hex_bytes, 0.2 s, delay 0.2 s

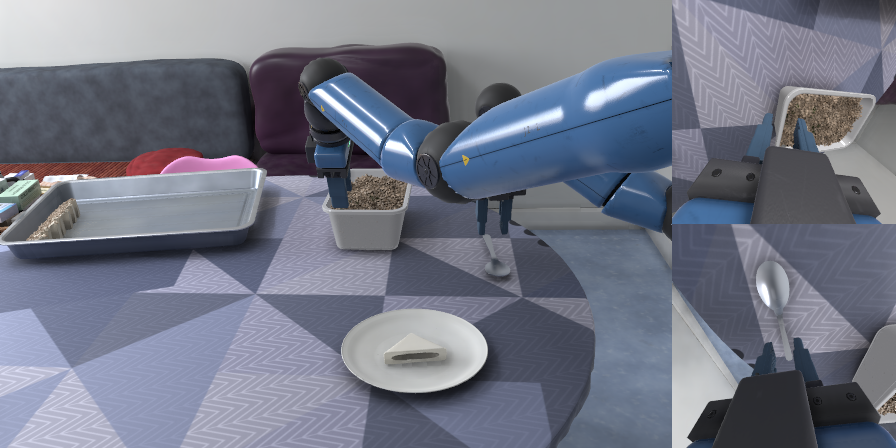R 240 500 1084, 1 98 17, -100 0 7, 28. L -19 431 1105, 6 94 34, 16 -34 93, 32. Camera 559, -3 40 91, 100 7 0

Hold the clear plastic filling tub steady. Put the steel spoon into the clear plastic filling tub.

8097FF829800800800B467FA7FE825800800800A7E
